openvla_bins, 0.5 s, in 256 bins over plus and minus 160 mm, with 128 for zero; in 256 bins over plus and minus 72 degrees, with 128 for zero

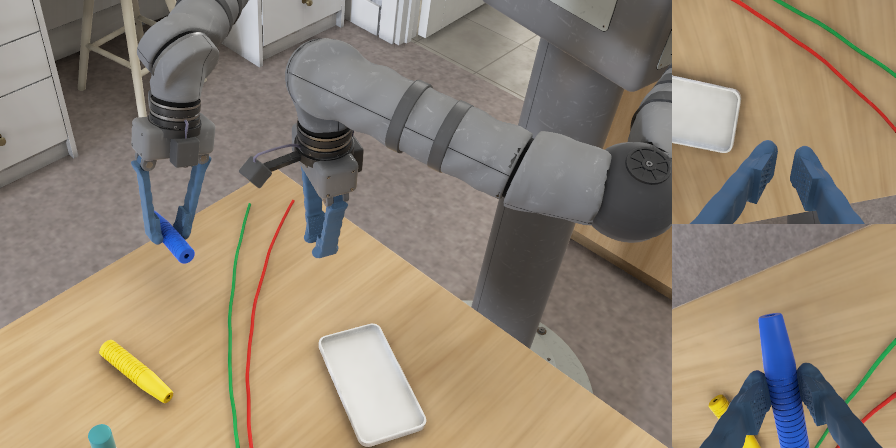R -233 7 1065, -15 87 47, 81 -16 56, 23. L -19 20 1001, -4 71 70, -39 -66 65, 13. Camera 853, 4 -71 -70

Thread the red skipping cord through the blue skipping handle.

170 76 170 105 155 122 29 100 139 134 129 103 104 26
